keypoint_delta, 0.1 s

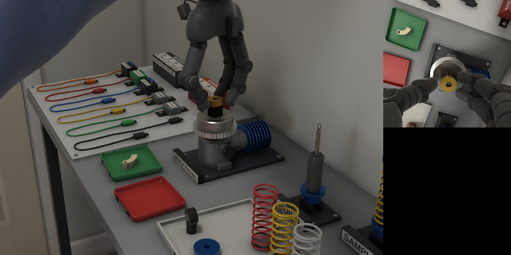R 37 388 905, 1 100 0, 76 -1 65, 31, tips 0 -27 176, 15 26 178, -15 26 178. Camera 529, 0 45 90, 100 1 0

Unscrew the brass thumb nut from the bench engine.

R500500501505500503496500496t500503501i500496500m500496500
